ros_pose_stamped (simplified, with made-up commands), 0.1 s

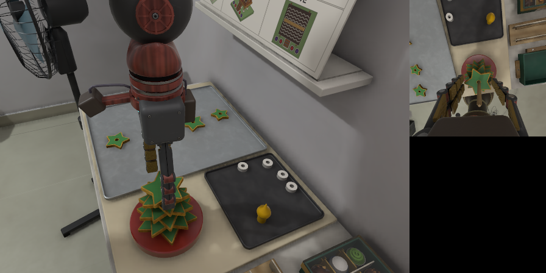R 591 -108 140, -1 1 -100, -13 -99 -1, 72. Camera 518 -402 497, 34 68 -65, 91 -41 4
pose: {position: {x: 0.5907, y: -0.1075, z: 0.1397}, orientation: {x: -0.998, y: 0.063, z: 0.008, w: 0.006}}
gripper: {position: 0.0720}

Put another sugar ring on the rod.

pose: {position: {x: 0.5913, y: -0.1075, z: 0.1429}, orientation: {x: -0.998, y: 0.063, z: 0.008, w: 0.006}}
